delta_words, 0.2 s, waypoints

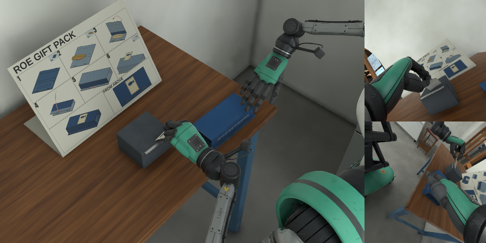R 260 1083 1002, -5 100 -5, -64 -7 -77, 29, tips 55 104 74, 26 143 97, 4 153 102, -18 145 97, -40 123 85. L -36 1005 800, -58 58 57, 42 81 -40, 0, tips 15 -41 123, 23 -51 126, 7 -51 125, -10 -40 57, -21 -40 52. Base. Camera 1953, 0 77 64, 100 1 0

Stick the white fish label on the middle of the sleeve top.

R right 0 close 1t500500500i500500500m500500500r500499500 L right 37 up 7 away 27 tipaway 2 open 1t501490496i498508497m499506497r500500499l500500500 B500500500
